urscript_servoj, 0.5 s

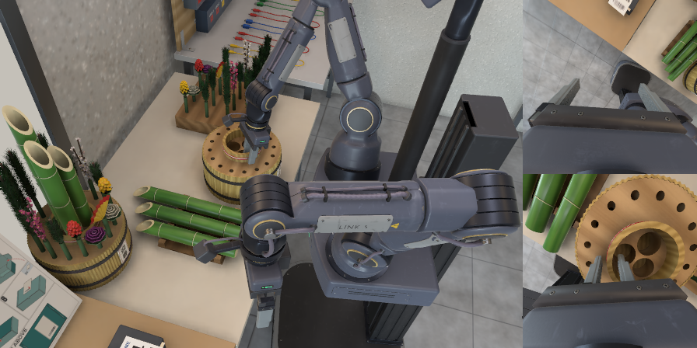R joints 11 24 16 130 -51 29 20, 364 -183 150, 13 7 -99, 47 -88 0, 28. L joints -23 -15 -31 95 -28 92 5, 296 403 432, 3 1 -100, 26 -97 0, 110. Torso joints 526. Base. Camera 279 781 1142, 3 -67 -74, -100 -8 3
servoj([0.1860, 0.4210, 0.2726, 2.2696, -0.8937, 0.5136, 0.3455]) # right
rq_move(190) # right
servoj([-0.4076, -0.2565, -0.5467, 1.6564, -0.4842, 1.6144, 0.0809]) # left
rq_move(0) # left
set_torso([0.526])
set_base([0.000, 0.000, 0.0000])

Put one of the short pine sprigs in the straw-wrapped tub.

servoj([0.2116, 0.3574, 0.3289, 2.2582, -0.7948, 0.5771, 0.2621]) # right
